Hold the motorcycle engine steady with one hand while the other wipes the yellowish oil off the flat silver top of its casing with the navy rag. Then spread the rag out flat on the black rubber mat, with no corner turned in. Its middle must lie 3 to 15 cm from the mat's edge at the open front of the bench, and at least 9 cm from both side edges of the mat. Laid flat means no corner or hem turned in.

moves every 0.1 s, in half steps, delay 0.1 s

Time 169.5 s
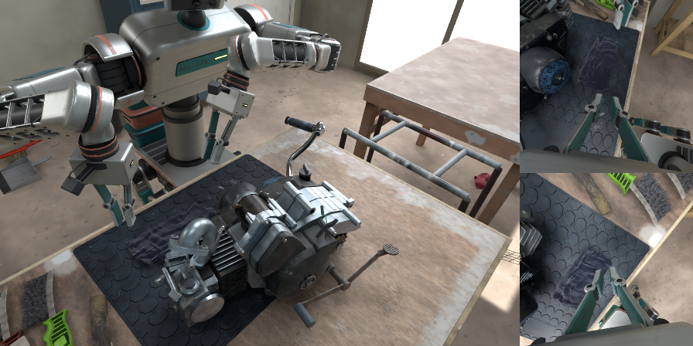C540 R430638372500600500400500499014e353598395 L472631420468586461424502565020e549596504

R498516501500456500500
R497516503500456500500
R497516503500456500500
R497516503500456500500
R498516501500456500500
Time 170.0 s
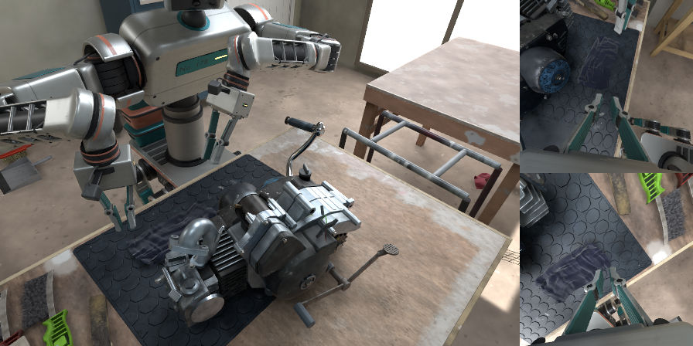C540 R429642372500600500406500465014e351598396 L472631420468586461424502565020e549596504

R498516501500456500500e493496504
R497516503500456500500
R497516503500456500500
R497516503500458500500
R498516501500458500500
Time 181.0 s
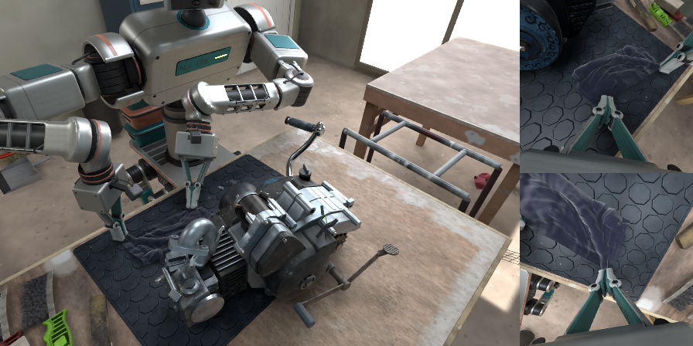C540 R421658377500600500481500402001e341602402 L459658404492580441401500512000e530619494

hold
hold
L501494502500500500518
L502490507502504499500e510478501
L503486509507514498500e518464503
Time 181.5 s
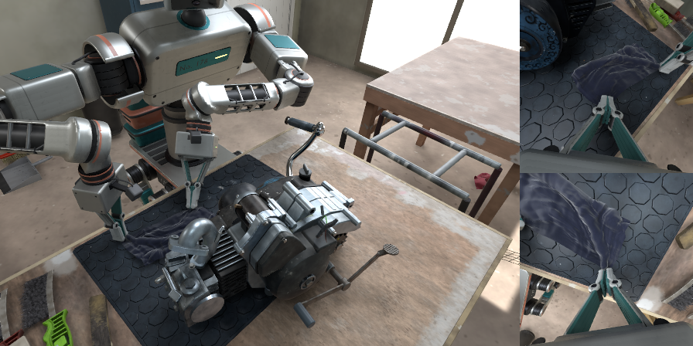C540 R421658377500600501481501402001e341602402 L459658405493580441401500512000e530619494

L503486511509526497500e522454504
L503490509514534496500e520452504
L503494509516538496500e514464502
L504494507513536498500e510476503
L502494507511530499500
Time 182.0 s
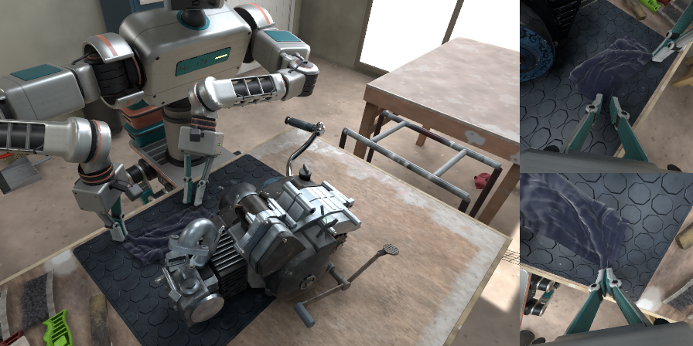C540 R421658377500600501481501402001e341602402 L460655407485585449405501530018e533610495

L501496504506518500500
hold
hold
hold
hold
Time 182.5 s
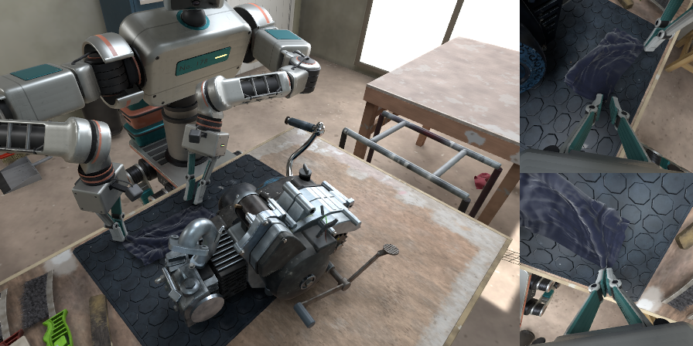C540 R421658377500600501481501402001e341602402 L460655408479587456410500543018e534609495

L499506498
L499514496
L499518496
L501518496
hold
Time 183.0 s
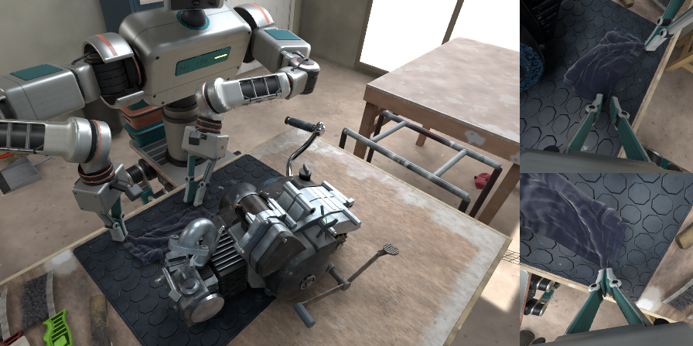C540 R421658377500600501481501402001e341602402 L460656407479587456410500543018e534610495

L501506498
hold
L500502500501500498500
hold
hold
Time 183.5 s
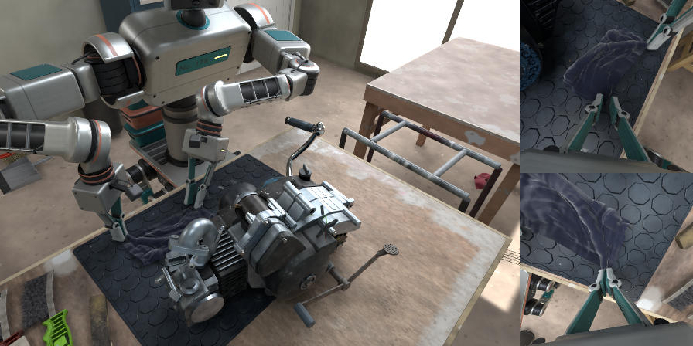C540 R421658377500600501481500402001e341602402 L460658407479587456410500543018e533610495

hold
L501502498
L501504498
L499506498
L499506498500500500491
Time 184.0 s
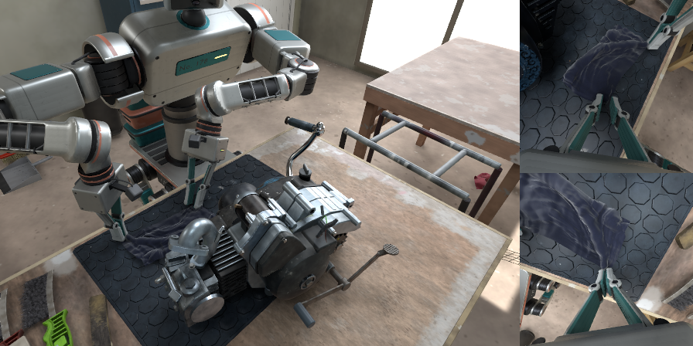C540 R421658377500600501481500402001e341602402 L460658407479587456410500543018e533610495

L499506498500500500491
L499506498500500500491
hold
L501504496498500499492
hold
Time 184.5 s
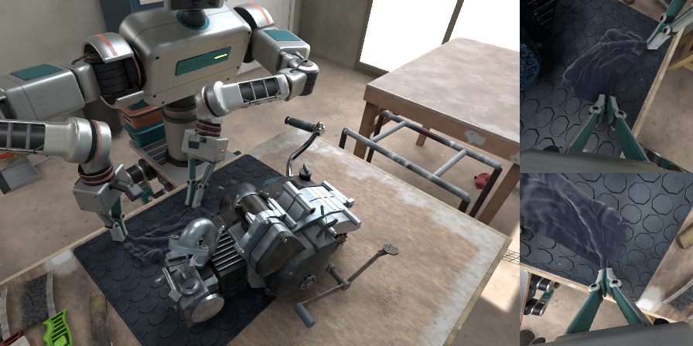C540 R421658377500600501481501402001e341602402 L460658407479587456410500543008e533610495

hold
L501504498
hold
hold
L501506496
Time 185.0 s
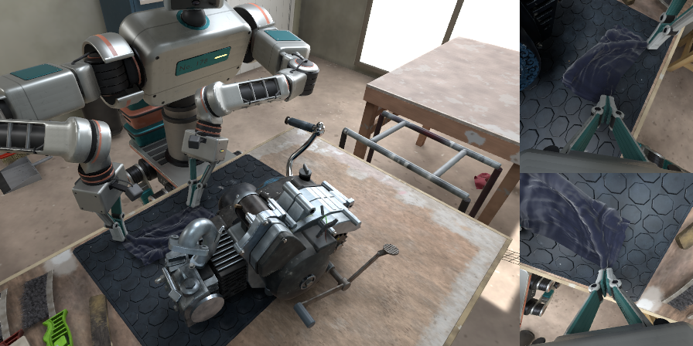C540 R421658377500600501481500402001e341602402 L460658407479587455410500543001e533610495

hold
hold
hold
hold
L501504498
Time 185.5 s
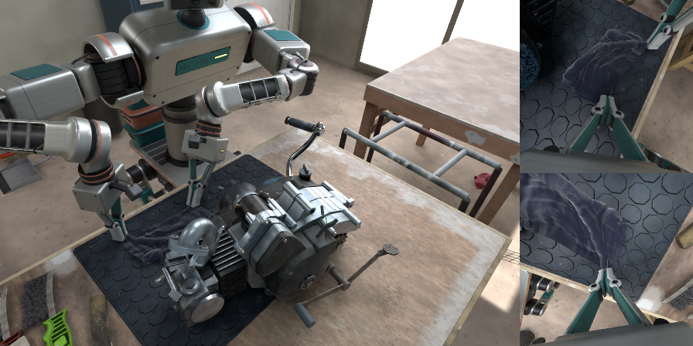C540 R421658377500600501481500402001e341602402 L460658407479587456410500543001e533610495

hold
hold
R501490496 L503494497
R504480493 L503484497499502502500
R508464486498500499500 L507466496499502504500
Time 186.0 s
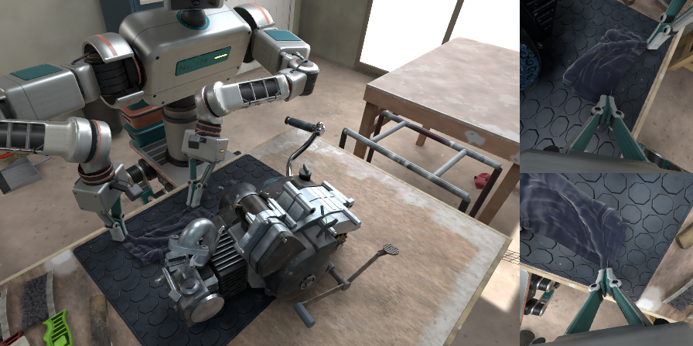C540 R421658377500600501481501402001e341602402 L460658407479587455410500543001e533610495

R511454483 L509452497498504506500
R515444477 L512440493496504507500
R520442475 L516438488496506507500
R523438471 L522436483498506508500
R524438469 L524434482498506508500
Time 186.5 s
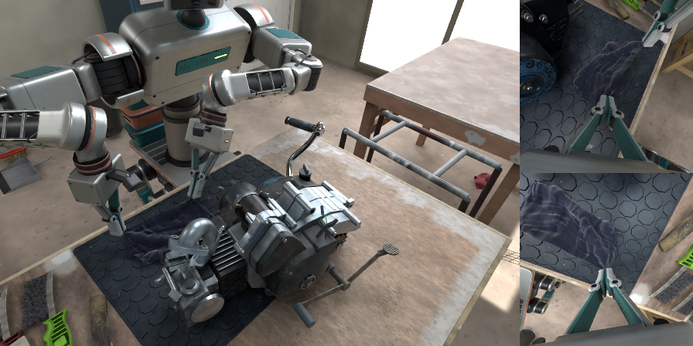C540 R423647373500600500481500402001e345599399 L462648405474585454411498546001e536606496

R524438469 L524434482498504508500
R523440471 L522438482496504505500
R518450476 L519450485496504505500
R513464483 L514464489
R507482490 L508480494499502502500
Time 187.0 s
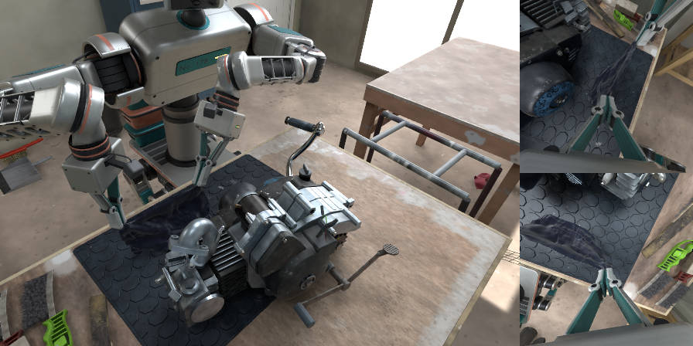C540 R428634367500600500481500402001e353594395 L467634401469583454413495549001e537600497

R504492495
hold
hold
hold
hold
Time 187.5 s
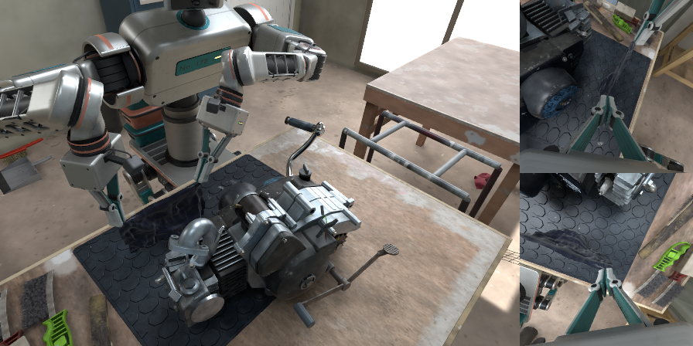C540 R429631366500600500481500402001e355593395 L468631400467583454414494550001e537599497

hold
hold
hold
hold
hold
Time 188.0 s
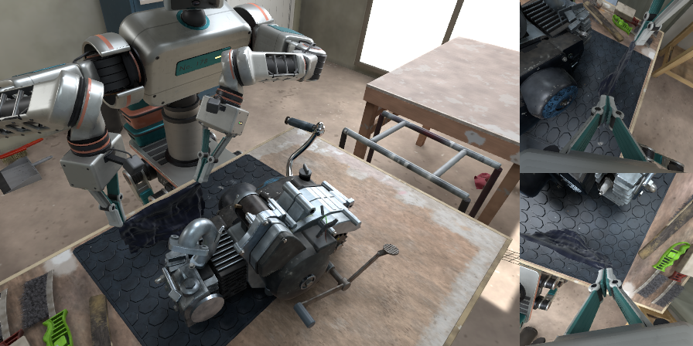C540 R429631366500600500481500402001e355593395 L468631400467583454414494550001e537599497

R506490495 L506490495
R511480491500502500500 L509480490
R521476477 L521476479498500499500
R531482467 L530482469499498498500
R535492460 L537490461497498497500
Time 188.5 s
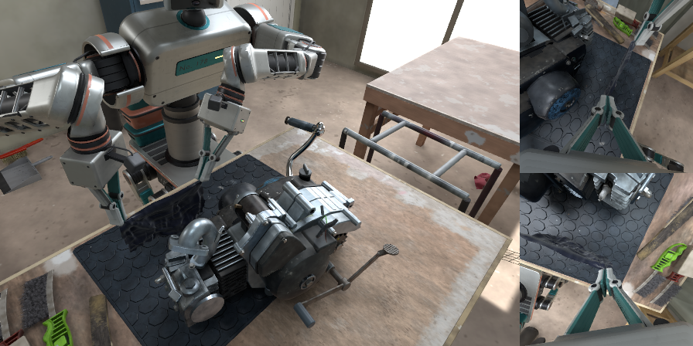C540 R431629364500600500481500402001e357591394 L470629399468582454414494550001e537598496

R535500460 L536498463497498497500e492482498
R522512475 L521510477
R506524493 L506522495
R488536511 L488534513
R477542520 L478542525501500498500
